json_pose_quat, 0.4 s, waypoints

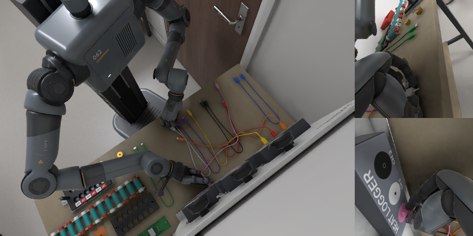R 604 -179 59, 92 39 -1, -2 0 -100, 2, tips 16 37 123, 24 55 126, 6 55 125, -14 43 56. L 338 -35 1, 20 -7 -98, -8 99 -9, 5, tips 17 -31 107, 25 -63 109, 6 -44 75, -13 -40 66. Base. Camera 587 -229 911, -25 23 -94, 82 56 -8
{"right": {"position": [0.604, -0.179, 0.059], "rotation": [0.587, -0.593, 0.395, -0.384], "gripper": 0.002, "thumb": [0.016, 0.037, 0.123], "index": [0.024, 0.055, 0.126], "middle": [0.006, 0.055, 0.125], "ring": [-0.014, 0.043, 0.056]}, "left": {"position": [0.338, -0.035, 0.001], "rotation": [0.098, -0.046, 0.993, -0.040], "gripper": 0.005, "thumb": [0.017, -0.031, 0.107], "index": [0.025, -0.063, 0.109], "middle": [0.006, -0.044, 0.075], "ring": [-0.013, -0.040, 0.066]}, "base": [0.000, 0.000, 0.000]}

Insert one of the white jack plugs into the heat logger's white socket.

{"right": {"position": [0.602, -0.177, 0.058], "rotation": [0.588, -0.593, 0.395, -0.383], "gripper": 0.000, "thumb": [0.025, 0.083, 0.093], "index": [0.022, 0.025, 0.109], "middle": [0.006, 0.030, 0.108], "ring": [-0.013, 0.043, 0.056]}, "left": {"position": [0.345, -0.036, -0.001], "rotation": [0.098, -0.039, 0.994, -0.040], "gripper": 0.010, "thumb": [0.017, -0.027, 0.109], "index": [0.026, -0.064, 0.109], "middle": [0.006, -0.043, 0.075]}, "base": [0.000, 0.000, 0.001]}
